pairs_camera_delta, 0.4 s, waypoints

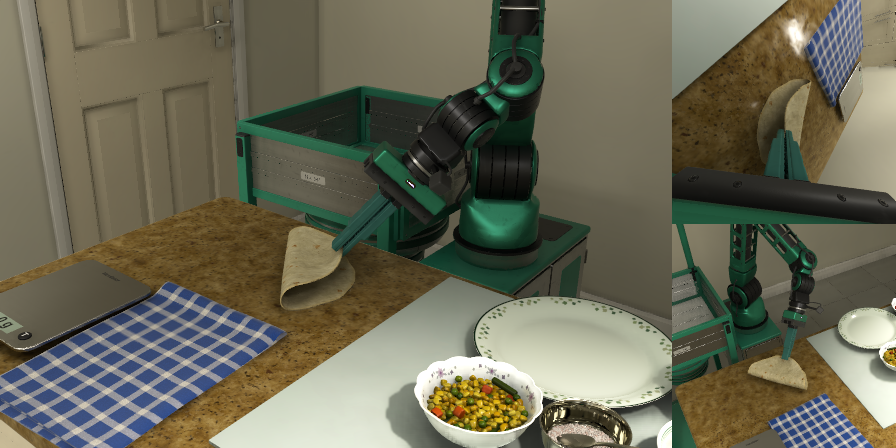R 10 33 1195, -67 67 31, -74 -62 -25, 2. Camera 1480, 0 -91 -41

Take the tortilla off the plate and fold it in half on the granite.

position x=+35 y=+26 z=+11 rotation rx=+0.3 ry=-1.2 rz=+3.2 grip=+2
